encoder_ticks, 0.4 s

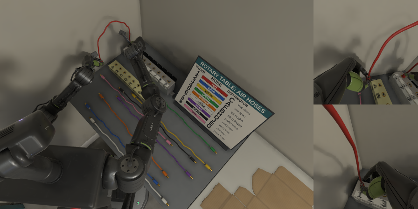R joints 67 12 -53 51 26 -52 91, 771 -105 130, 42 52 -74, 76 -65 -2, 9, tips 15 30 124, 16 64 125, 6 44 71, -10 41 64, -21 39 58. L joints 47 7 -44 98 -7 -94 107, 612 41 161, 54 -40 -74, -60 -80 -1, 2, tips 14 -35 124, 16 -58 126, 7 -45 62, -11 -43 55, -22 -42 51. Torso joints 455. Base. Camera -13 -301 1034, 42 2 -91, 8 -100 1
2810,2190,1447,2630,2339,1461,3088,9,15,30,124,16,64,125,6,44,71,-10,41,64,-21,39,58,2578,2132,1549,3163,1974,981,3267,2,14,-35,124,16,-58,126,7,-45,62,-11,-43,55,-22,-42,51,455,0,0,2048

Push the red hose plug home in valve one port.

2759,2355,1491,2912,2401,1362,3087,14,15,27,125,16,67,126,6,43,74,-10,41,66,-20,39,59,2564,2054,1480,3124,1890,932,3351,0,16,-53,118,19,-40,118,7,-45,62,-10,-44,55,-21,-41,51,456,0,0,2048
